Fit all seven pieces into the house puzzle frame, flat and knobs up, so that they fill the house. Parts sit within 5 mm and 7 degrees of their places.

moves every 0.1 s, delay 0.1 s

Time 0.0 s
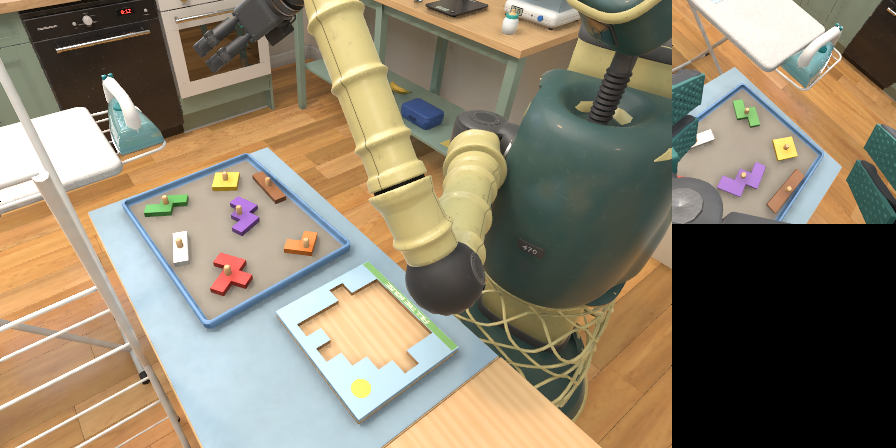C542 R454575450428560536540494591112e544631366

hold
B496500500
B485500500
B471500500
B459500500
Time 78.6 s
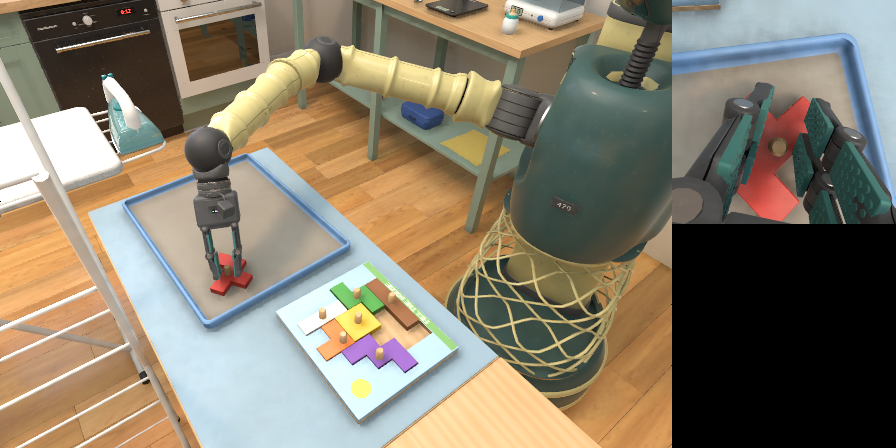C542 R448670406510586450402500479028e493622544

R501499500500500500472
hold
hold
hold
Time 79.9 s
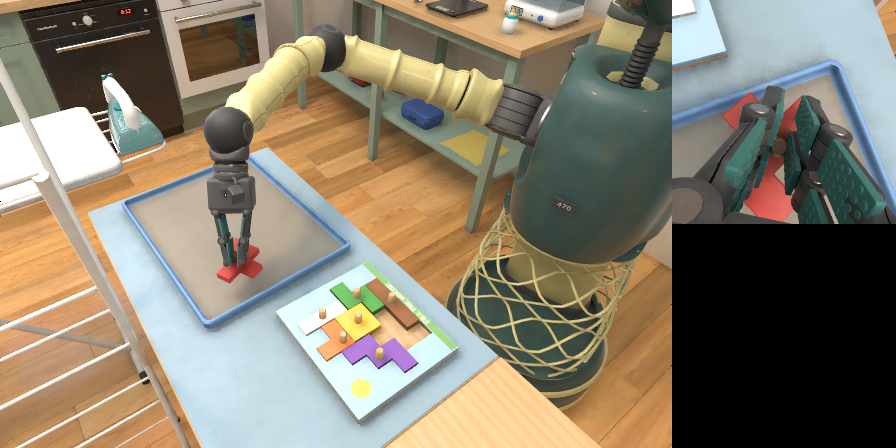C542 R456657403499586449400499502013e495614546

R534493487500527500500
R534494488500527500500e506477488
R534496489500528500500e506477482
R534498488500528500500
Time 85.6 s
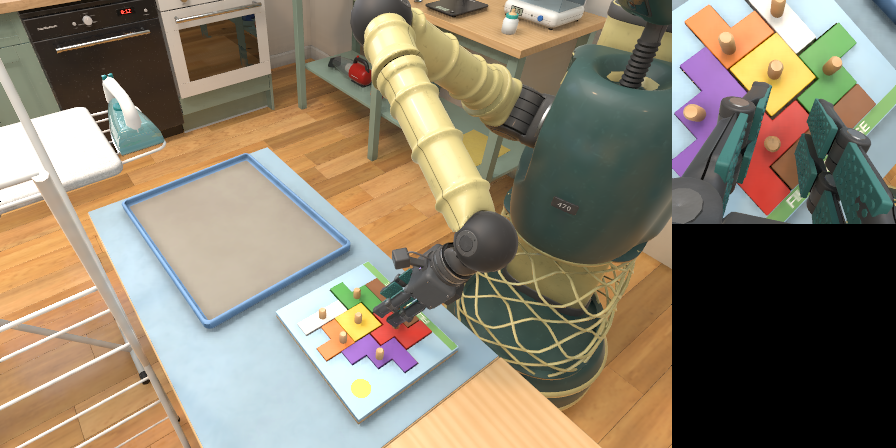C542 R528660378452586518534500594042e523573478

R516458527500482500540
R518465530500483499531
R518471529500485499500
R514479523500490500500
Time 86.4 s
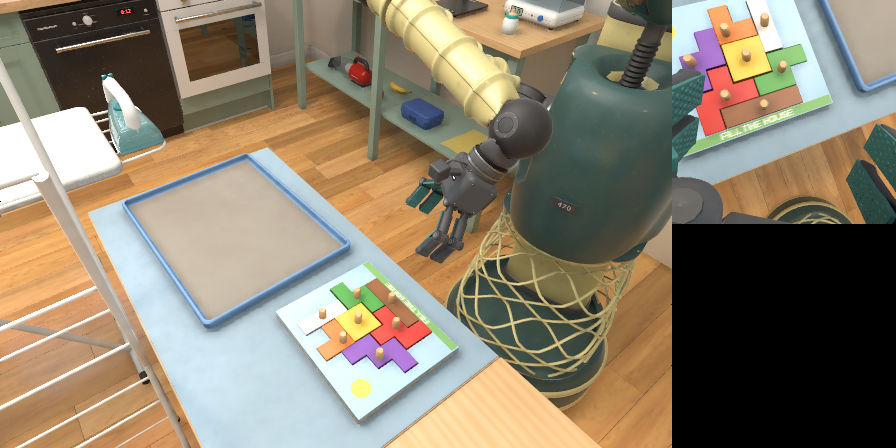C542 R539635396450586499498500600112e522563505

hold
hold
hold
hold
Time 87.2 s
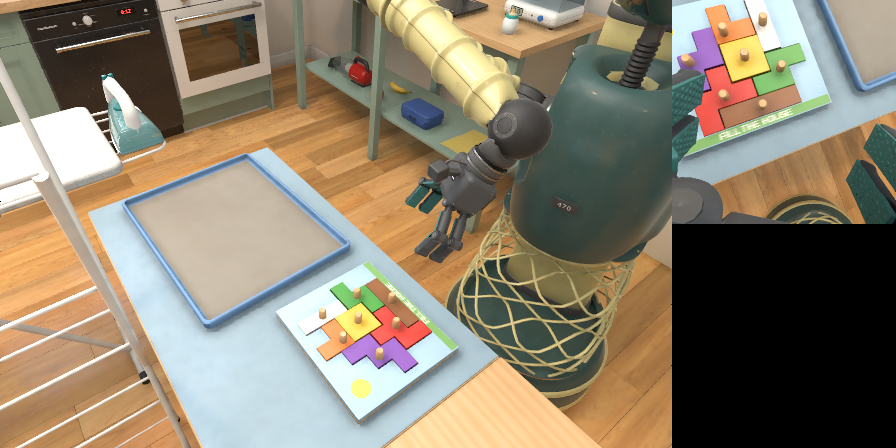C542 R539635396450587500499500600112e522563505

hold
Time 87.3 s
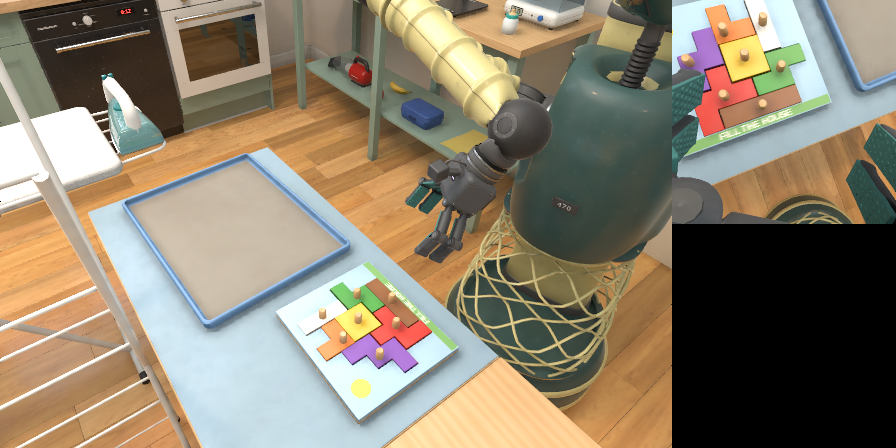C542 R539635396450587500499500600112e522563505

hold
hold
hold
hold
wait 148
done
